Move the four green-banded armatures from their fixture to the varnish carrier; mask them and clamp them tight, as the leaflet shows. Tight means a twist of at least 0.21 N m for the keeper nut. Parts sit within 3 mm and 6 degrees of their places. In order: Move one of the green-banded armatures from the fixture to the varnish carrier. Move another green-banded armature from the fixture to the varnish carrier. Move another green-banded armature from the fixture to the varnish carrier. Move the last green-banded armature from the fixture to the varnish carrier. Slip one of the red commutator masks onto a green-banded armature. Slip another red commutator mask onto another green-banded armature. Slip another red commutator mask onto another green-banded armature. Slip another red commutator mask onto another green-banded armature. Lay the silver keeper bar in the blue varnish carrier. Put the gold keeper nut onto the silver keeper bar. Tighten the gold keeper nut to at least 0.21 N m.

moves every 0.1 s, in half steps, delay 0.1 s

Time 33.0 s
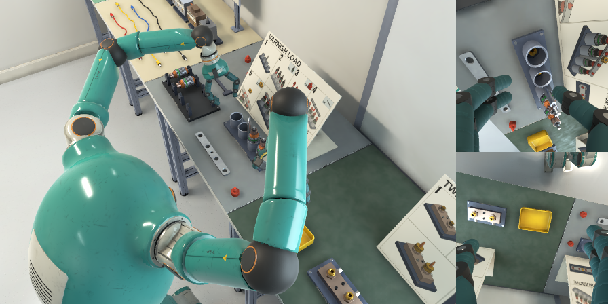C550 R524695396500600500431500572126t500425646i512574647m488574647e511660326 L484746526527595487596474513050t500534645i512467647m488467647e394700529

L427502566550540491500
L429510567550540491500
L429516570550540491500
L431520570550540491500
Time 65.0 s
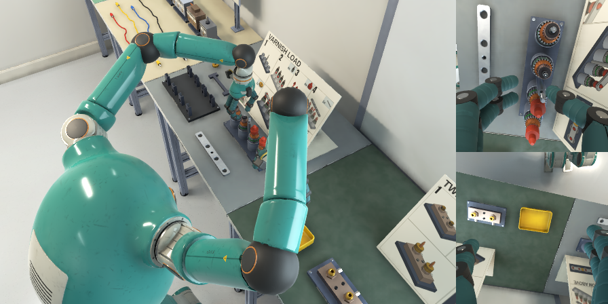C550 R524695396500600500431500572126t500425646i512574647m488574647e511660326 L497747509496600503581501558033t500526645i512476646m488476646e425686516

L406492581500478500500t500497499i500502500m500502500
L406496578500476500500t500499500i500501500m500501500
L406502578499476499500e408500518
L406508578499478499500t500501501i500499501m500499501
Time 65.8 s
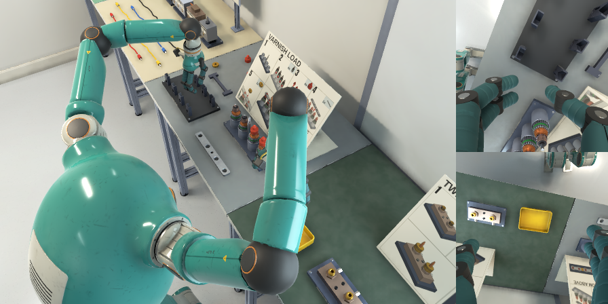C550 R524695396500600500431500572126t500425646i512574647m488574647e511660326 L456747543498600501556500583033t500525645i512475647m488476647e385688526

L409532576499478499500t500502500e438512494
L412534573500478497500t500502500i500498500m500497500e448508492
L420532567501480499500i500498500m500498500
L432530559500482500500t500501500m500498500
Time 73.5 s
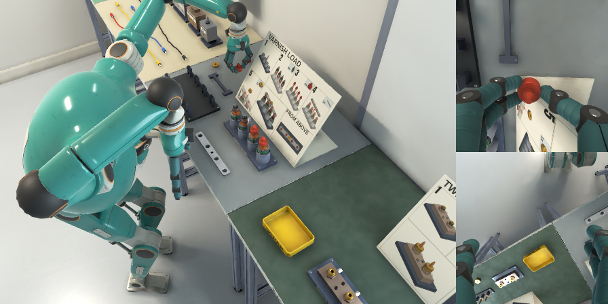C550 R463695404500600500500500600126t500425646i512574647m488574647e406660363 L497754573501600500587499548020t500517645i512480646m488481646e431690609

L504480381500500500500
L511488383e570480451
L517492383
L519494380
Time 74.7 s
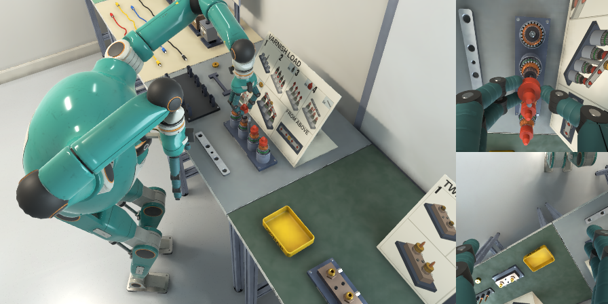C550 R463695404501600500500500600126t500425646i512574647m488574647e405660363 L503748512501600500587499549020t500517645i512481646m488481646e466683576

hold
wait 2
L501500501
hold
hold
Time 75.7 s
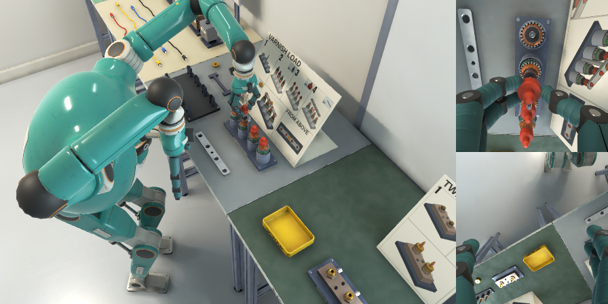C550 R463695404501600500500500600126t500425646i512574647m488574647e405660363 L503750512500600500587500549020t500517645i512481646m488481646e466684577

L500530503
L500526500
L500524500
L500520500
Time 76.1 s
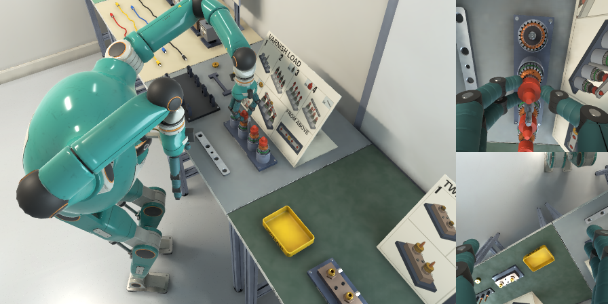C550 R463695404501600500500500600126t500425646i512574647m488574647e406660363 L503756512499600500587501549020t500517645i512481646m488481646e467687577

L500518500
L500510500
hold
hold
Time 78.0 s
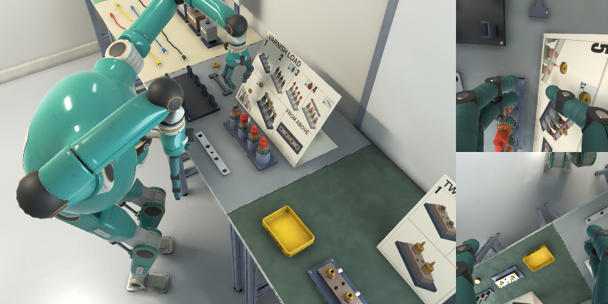C550 R463695404501600500500500600126t500425646i512574647m488574647e405660363 L497750552500600499587501549033t500525645i512475647m488476647e442688603

L497518623
L503524623
L510528622t500501500i500499500m500499500
L517532620
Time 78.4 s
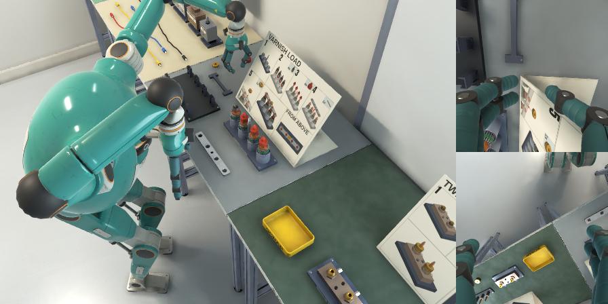C550 R463695404501600500500500600126t500425646i512574647m488574647e405660363 L496754579499600499587501549032t500525645i512476647m488476647e429692610

L522536619t500503500i500498500m500497500
L526538615m500498500e511504497
L530540611t500503500i500498500m500497500
L532538601
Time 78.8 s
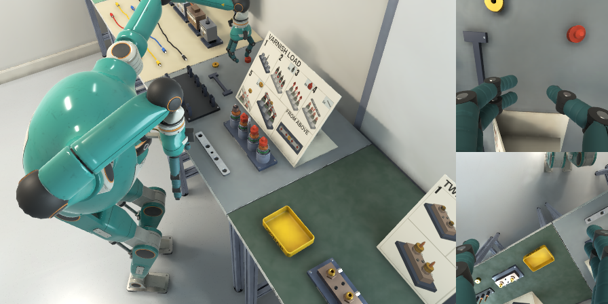C550 R463695404501600500500500600126t500425646i512574647m488574647e405660363 L500762605499600499587502549036t500527645i512474647m488474647e427694611

L526536589i500498500
L521526564
L515516538
L507508518
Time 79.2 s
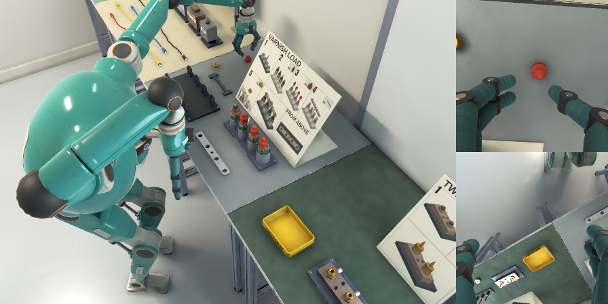C550 R463695404501600500500500600126t500425646i512574647m488574647e405660363 L506769624499600499587501549040t500529645i512473647m488472647e435697609

hold
L500500500501500499500
hold
L501502499
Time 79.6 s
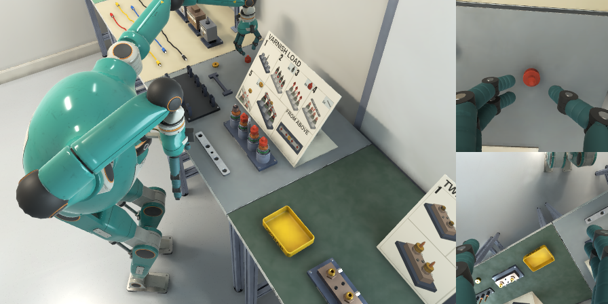C550 R463695404501600500500500600126t500425646i512574647m488574647e405660363 L507770627500600500587500549040t500529645i512472647m488472647e436698609

L501512499
L501526499i500501500m500501500
L501540499t500496499i500503499m500503499
L503548500t500498500i500503500m500502500
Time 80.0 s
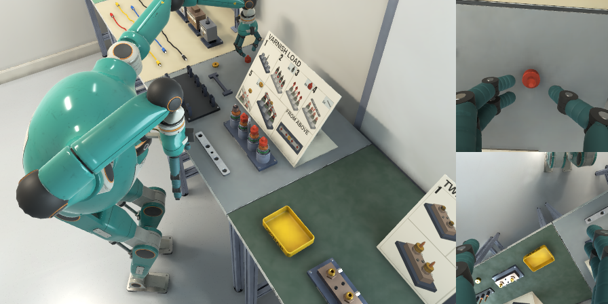C550 R463695404501600500500500600126t500425646i512574647m488574647e405660363 L507773627500600500587500549040t500529645i512472647m488472647e437699609

L501542501t500498500i500502500m500502500
L500528500t500498500i500502500m500502500
L500514500t500490500i500510500m500510500
Lt500498500i500502500m500502500
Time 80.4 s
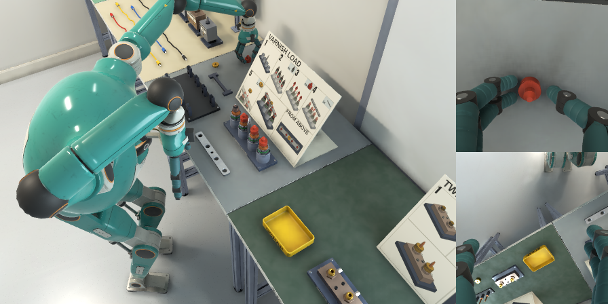C550 R463695404501600500500500600126t500425646i512574647m488574647e405660363 L508782627500600500587500549035t500526645i512475646m488475646e438702608

L500502500t500499500i500502500m500502500
Lt500501500i500501500m500501500
Lt500495499i500504499m500504499
Lt500491498i500506499m500506499
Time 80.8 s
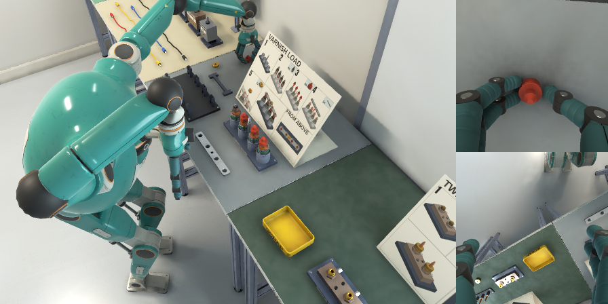C550 R463695404501600500500500600126t500425646i512574647m488574647e405660363 L507782627500600500587500549026t500522645i512480646m488479646e439702608

Lt500490497i500507498m500507498
hold
L500496500i500507498m500507498
L500482500
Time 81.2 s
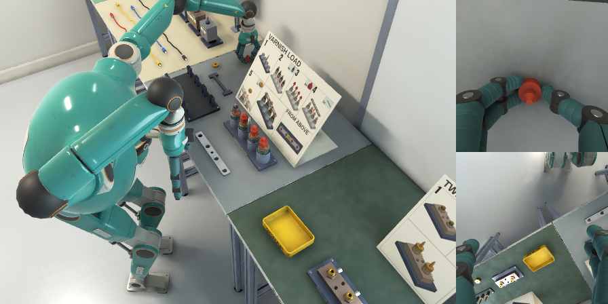C550 R463695404501600500500500600126t500425646i512574647m488574647e405660363 L507783627500600500587500549020t500519644i512481646m488482646e439702608

L499462496
L493442476
L486428452
L477442419
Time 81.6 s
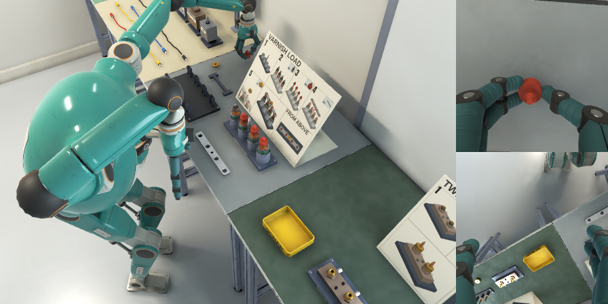C550 R463695404500600500500500600126t500425646i512574647m488574647e405660363 L507775625500600500587500549020t500519644i512482646m488482646e436699609

L470462395
L469472382
L470474381
L473476378e499484496
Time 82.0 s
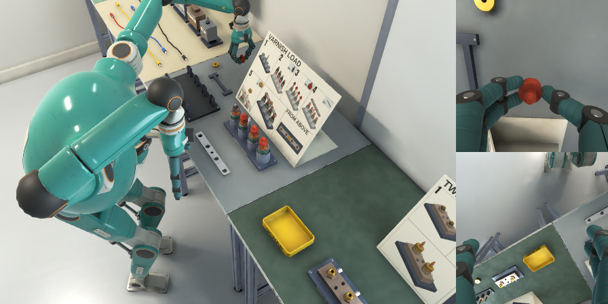C550 R463695404500600500500500600126t500425646i512574647m488574647e405660363 L500764600501600500587499549020t500519644i512482646m488482646e427695611

L477474377
L483474377
L487476378
L493474375
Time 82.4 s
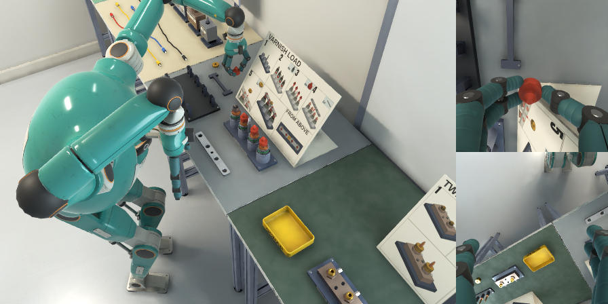C550 R463695404500600500500500600126t500425646i512574647m488574647e405660363 L495759573500600500587500549020t500519644i512482646m488482646e429692610

L494474377e555478468
L498474376
L504472378
L505476388
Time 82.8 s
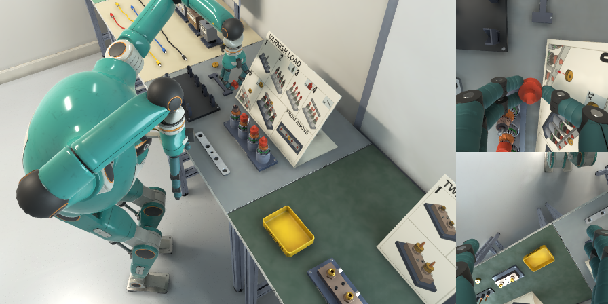C550 R463695404500600500500500600126t500425646i512574647m488574647e406660363 L494753550500600500587500549020t500519644i512482646m488482646e442688602

L505480402497500500500
L503484426
L502490453
L502496479e510490485
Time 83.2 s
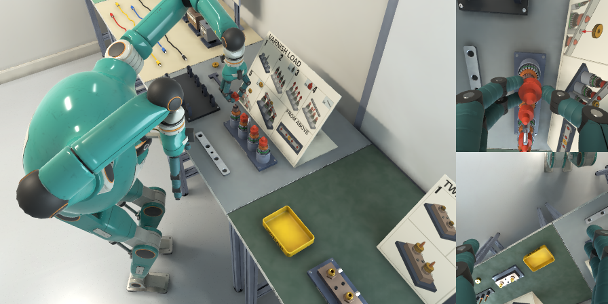C550 R463695404501600500500500600126t500425646i512574647m488574647e405660363 L495748527500600500587500549020t500519644i512482646m488482646e455685591

hold
hold
hold
L500514503499500501500
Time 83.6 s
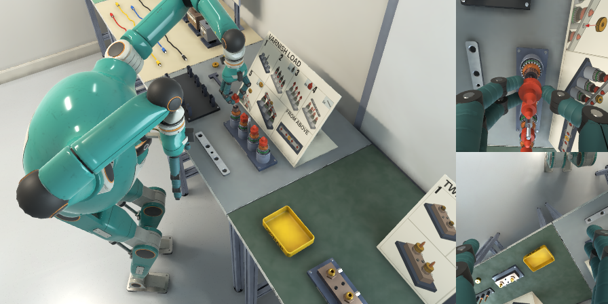C550 R463695404501600500500500600126t500425646i512574647m488574647e406660363 L495748526500600499587500549020t500519644i512482646m488482646e456684589

L500526503
L500532503500500503500
L500530500
L500526500
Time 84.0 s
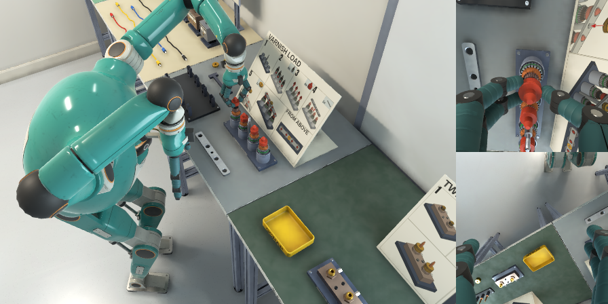C550 R463695404501600500500500600126t500425646i512574647m488574647e406660363 L495754526498600499587502549020t500519644i512482646m488482646e457686590

L500522500
L500520500
L501518499
L501510499
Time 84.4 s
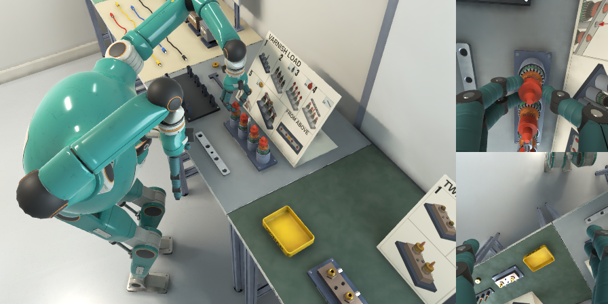C550 R463695404501600500500500600126t500425646i512574647m488574647e406660363 L495759526498600499587502549020t500519644i512482646m488482646e458688590

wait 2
Lt500496500i500504500m500503500
Lt500508504i500492503m500491503
Lt500533506i500470505m500470505
Lt500545503i500457503m500457503
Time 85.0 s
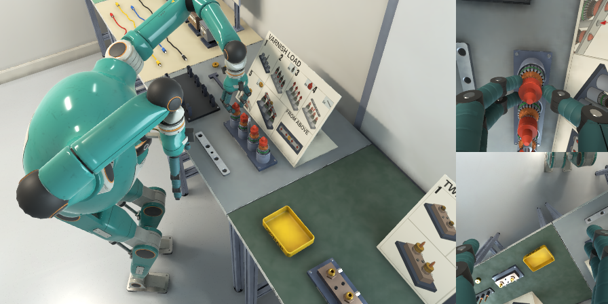C550 R463695404501600500500500600126t500425646i512574647m488574647e405660363 L495759526498600499587502549028t500523647i512478648m488478648e458688589

Lt500545497i500460499m500460499
Lt500528495i500474496m500473496
Lt500514496i500483496m500483496
Lt500504498i500490497
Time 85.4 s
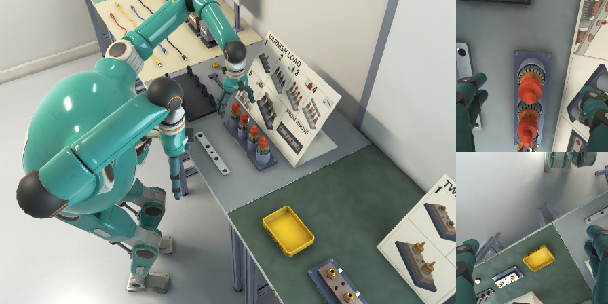C550 R463695404501600500500500600126t500425646i512574647m488574647e405660363 L495759526498600499587502549117t500570647i512436649m488436649e458688589

Lt500503499
L500492500t500499500i500500499m500500499
L500478500t500494502i500505501m500505501
L500464500t500495500i500505500m500504500
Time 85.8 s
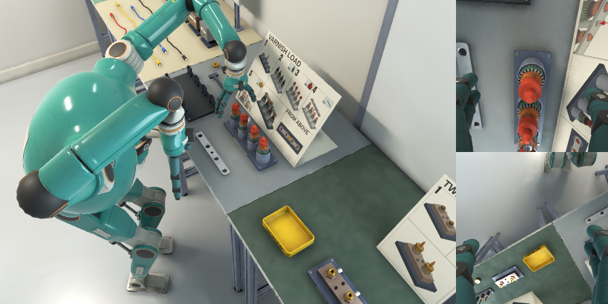C550 R463695404501600500500500600126t500425646i512574647m488574647e405660363 L495758526498600499587502549126t500574646i512428647m488428647e458688589

L497456497i500504499m500504499
L493460490t500493498i500503499m500508499
L487472479t500498499i500504499m500503499
L479488467499500501500t500491500i500505500m500504500
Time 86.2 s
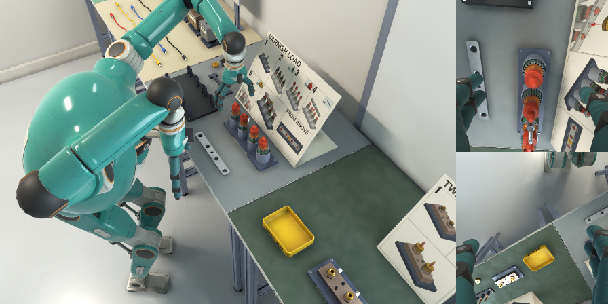C550 R463695404501600500500500600126t500425646i512574647m488574647e405660363 L494749524498600499587502549114t500566646i512434647m488436647e457685589

L472500460t500493500i500505500m500505500e511488480
L471510459t500491500i500511500m500511500e514490478
L472516457t500493500i500506500e519496476
L474522459499500501500t500494500i500511500m500511500e520500475
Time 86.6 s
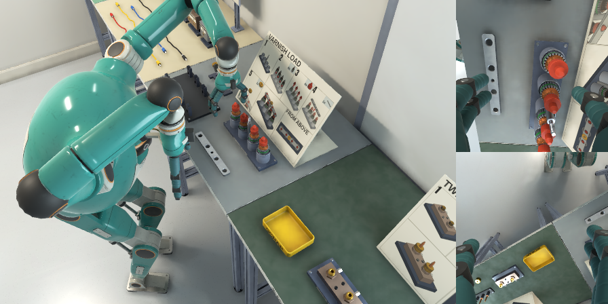C550 R463695404501600500500500600126t500425646i512574647m488574647e405660363 L488750516498600499587503549097t500557646i512443646m488444647e459683585

L473526462t500495500i500506500m500505500
L475530463t500495500i500512499m500505500
L476532464500500503500t500494500i500505500m500505500
L476534464t500492498i500510494m500511492
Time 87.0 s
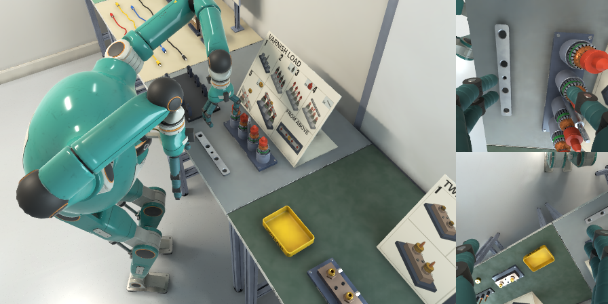C550 R463695404500600500500500600126t500425646i512574647m488574647e405660363 L482756507497600498587503549082t500551646i512453646m488451647e464683580

L478536466499500501500t500492496i500507494m500507496
L478538466t500492493i500506493m500506493
L479540467t500494492i500504493m500505493
L479540470499500501500t500492490i500504493m500510489
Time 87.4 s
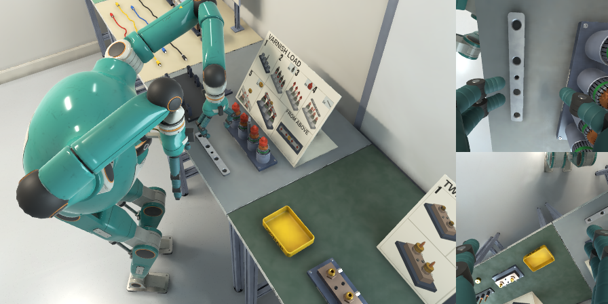C550 R463695404501600500500500600126t500425646i512574647m488574647e405660363 L478763501496600498587504550064t500542642i512461640m488460641e469686573

L480540472t500491490i500505493m500504493
L483536474t500492493i500505495m500504495
L486530480t500495496i500505497m500503498
L490520487t500497499i500504499m500504499
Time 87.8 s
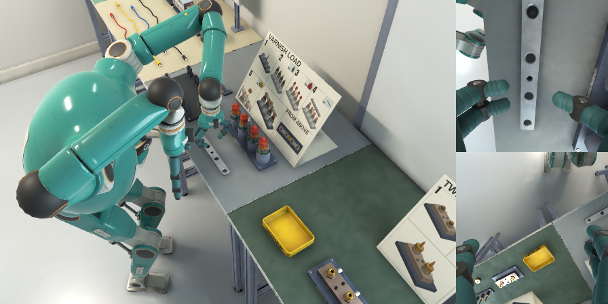C550 R463695404501600500500500600126t500425646i512574647m488574647e405660363 L473772494495600498587505550045t500530630i512468631m488469631e473690567

L496508493t500503501i500504500
Lt500502501m500502500
Lt500501500
Lt500497500
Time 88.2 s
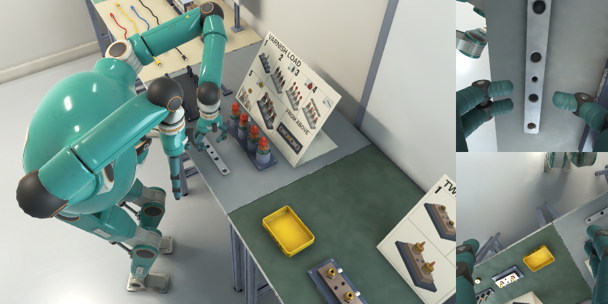C550 R463695404501600500500500600126t500425646i512574647m488574647e405660363 L472774493496600498587505550042t500531629i512473631m488472630e475692565

L501508501
L501524501e504510496
L500542503e509516494
L500554503
L500548500
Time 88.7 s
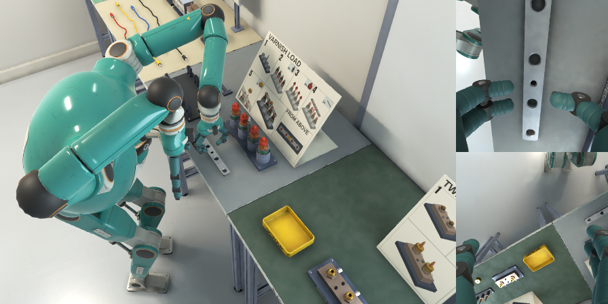C550 R463695404501600500500500600126t500425646i512574647m488574647e405660363 L472779493495600498587505550039t500528629i512473631m488473630e476694564

L500534500
L500520500t500496500i500505500m500505500
L500510500
Li500505500m500505500
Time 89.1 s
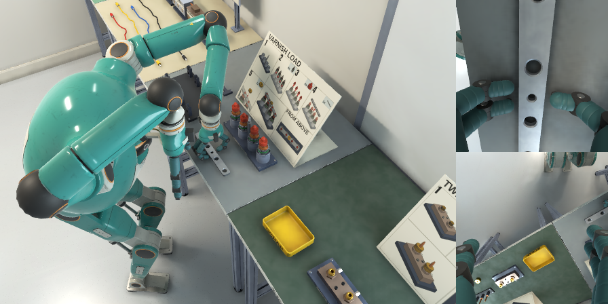C550 R463695404501600500500500600126t500425646i512574647m488574647e405660363 L473787493496600498587505550037t500527629i512474631m488473630e477698563

L497506500t500498501i500505500m500505500
Lt500498501i500505500m500505500
Lt500498501i500505500m500505500
Lt500497501i500505500m500505500
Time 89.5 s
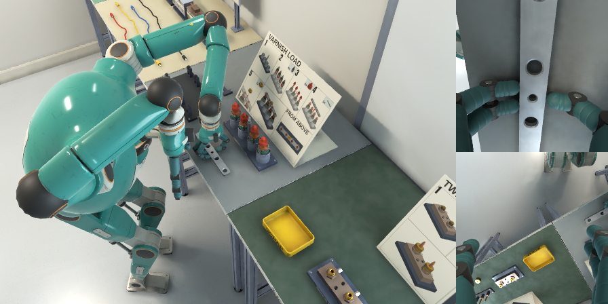C550 R463695404501600500500500600126t500425646i512574647m488574647e405660363 L472787493496600498587504550028t500524628i512480631m488480630e477699563

Lt500499500i500501499m500501499
Lt500495498i500505497m500504497
L499506501t500490496i500508496m500508496
Lt500489496i500509496m500509496
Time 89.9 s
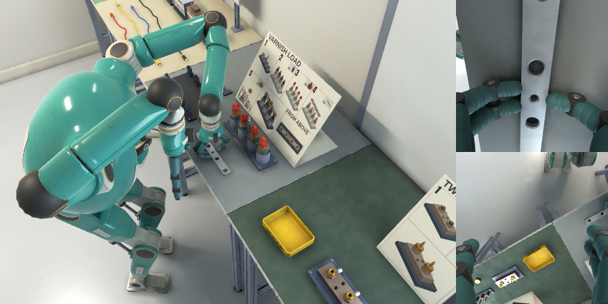C550 R463695404500600500500500600126t500425646i512574647m488574647e405660363 L472787493496600498587505550024t500523627i512482630m488482630e477699563

L499498501t500488496i500510496m500510496
L499490501i500510496m500510496
L500474500i500510496
L500456500
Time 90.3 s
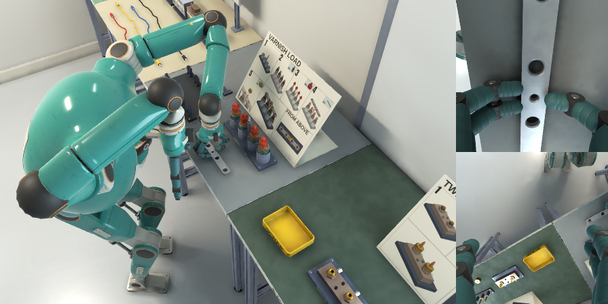C550 R463695404500600500500500600126t500425646i512574647m488574647e405660363 L472786493496600498587505550023t500522629i512483630m488483630e477698563

L507434501
L520410506t500487493e477446520
L542402512
L569408519
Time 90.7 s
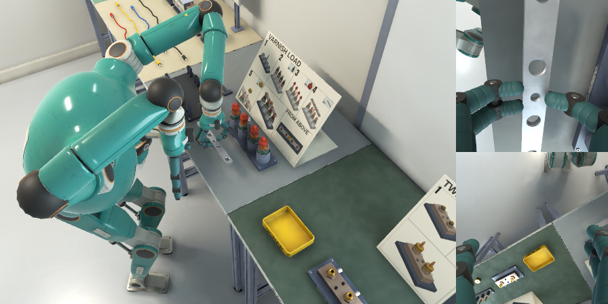C550 R463695404500600500500500600126t500425646i512574647m488574647e406660363 L476770494496600497587505549022t500522630i512483630m488483630e474690566

L582420521
L582432521
L566446516
L545464512500500497500
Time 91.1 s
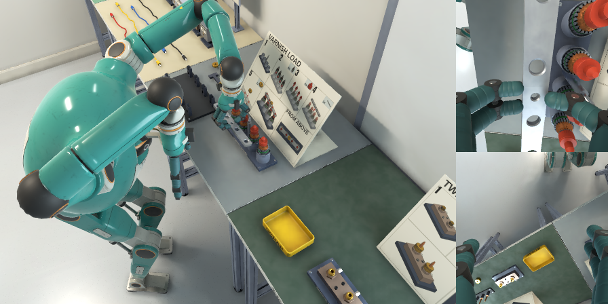C550 R463695404501600500500500600126t500425646i512574647m488574647e406660363 L493753498495600497587506549022t500522630i512483630m488483630e470685569

L525480509
hold
L503498500
hold
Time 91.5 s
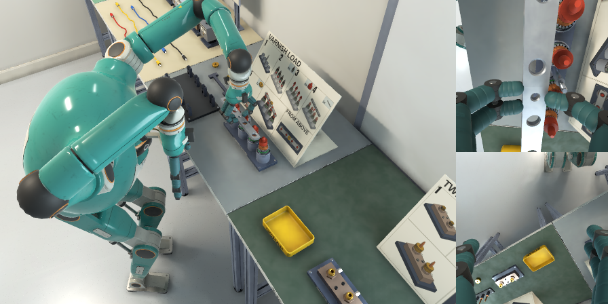C550 R463695404501600500500500600126t500425646i512574647m488574647e406660363 L497749500496600497587505549022t500522630i512483630m488483630e470684569

hold
L510500504506500492500
L521502510510500485500
L530504516514502478500t500487492i500509497m500508497
L535506519516502473500e497484491
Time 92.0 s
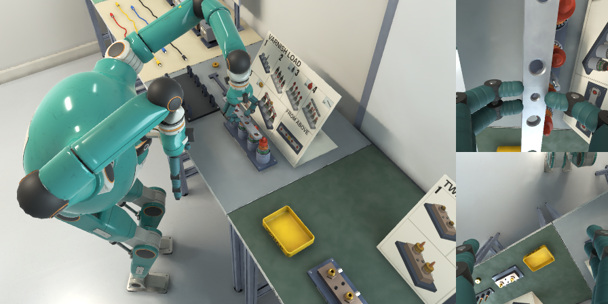C550 R463695404501600500500500600126t500425646i512574647m488574647e406660363 L500749501502600501587498549022t500522630i512483630m488483630e470683569

L525510514512502477500e499490493
L511516506506500489500e501498496
L503522503
L503520500
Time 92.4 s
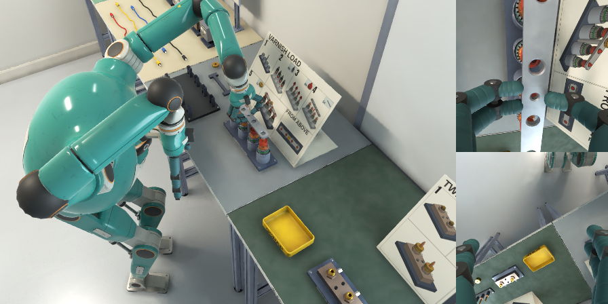C550 R463695404501600500500500600126t500425646i512574647m488574647e406660363 L505751504517598509586481547022t500522629i512483631m488483630e470681567

L500524500
L499526499
L499522499
L499518499
